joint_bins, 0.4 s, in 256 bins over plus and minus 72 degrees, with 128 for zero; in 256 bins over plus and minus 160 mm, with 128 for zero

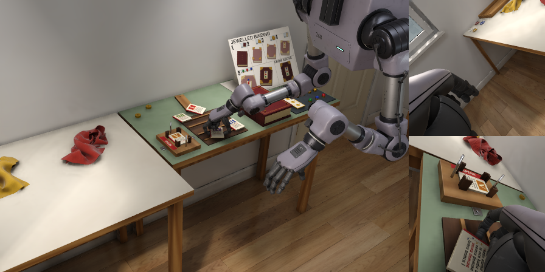R joints -23 1 99 -20 -44 35, 331 -317 14, -1 0 -100, 91 -40 0, 35, tips 15 12 112, 24 81 113, 5 43 74, -11 40 66, -27 38 60. L joints -14 9 138 5 -87 6, 370 290 237, 0 0 -100, -100 0 0, 96, tips 15 12 123, 26 -105 124, 5 -106 125, -16 -106 122, -40 -102 103. Torso joints 677. Base. Camera 972 1117 1039, -31 -77 -55, -94 35 4

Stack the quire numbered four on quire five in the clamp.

128 128 128 128 128 128 50 129 141 130 127 116 129 128 128 126 128 128 126 128 128 125 128 128 128 128 128 128 255 128 128 128 128 128 128 128 128 128 128 128 128 128 128 128 128 128 128 128
